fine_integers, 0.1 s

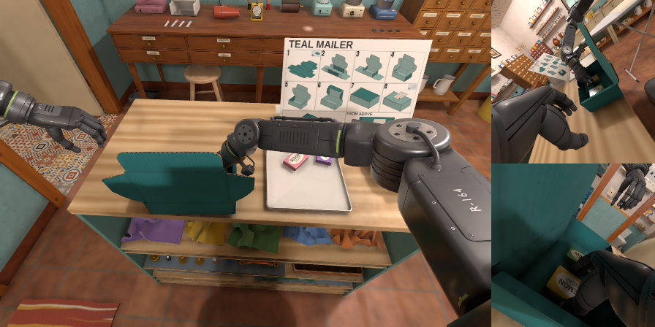R 490 91 847, -14 6 -99, 4 100 5, 41, tips 13 9 105, 20 63 105, 5 63 105, -8 36 47, -18 35 43. L 504 364 992, 4 -13 -99, -27 95 -14, 41, tips 13 -13 104, 18 -67 105, 4 -67 105, -11 -67 102, -23 -68 91. Base. Head 0 50. Camera 131 2 1375, 64 0 -77, 0 -100 0
48956,9103,84680,-471,-30030,-854,4108,1313,895,10453,1960,6257,10539,485,6269,10484,-812,3553,4737,-1828,3470,4320,50379,36357,99209,-4215,30864,-2168,4149,1254,-1263,10439,1762,-6686,10543,388,-6656,10526,-1070,-6697,10216,-2306,-6839,9143,0,0,0,-14,8725

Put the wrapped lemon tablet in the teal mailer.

48956,9109,84662,-472,-30023,-861,3999,1313,795,10453,1960,6357,10539,485,6369,10484,-812,3453,4737,-1804,3472,4319,50392,36366,99200,-4216,30865,-2153,4165,1268,-1241,10517,1742,-6720,10486,391,-6663,10523,-1067,-6707,10215,-2348,-6834,9221,0,-7,-1,-16,8724
